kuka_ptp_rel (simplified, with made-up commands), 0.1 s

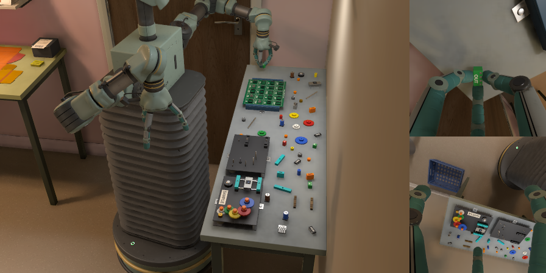R joints 169 77 -130 113 -136 165 52, 285 -443 321, 0 0 -100, 0 100 0, 142, tips 0 -82 147, 71 41 147, -71 41 147. L joints 66 96 -75 103 -119 96 -107, 309 582 43, 0 1 -100, 9 -100 -1, 13, tips 0 15 146, 13 -7 147, -12 -7 146. Torso joints 342. Base. Camera 905 -1489 1164, -33 74 -59, 92 38 -4

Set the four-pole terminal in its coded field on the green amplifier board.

L: PTP_REL {A1 0.47, A2 0.29, A3 0.55, A4 1.08, A5 -0.48, A6 0.87, A7 3.97}
L: GRIP(0.6)
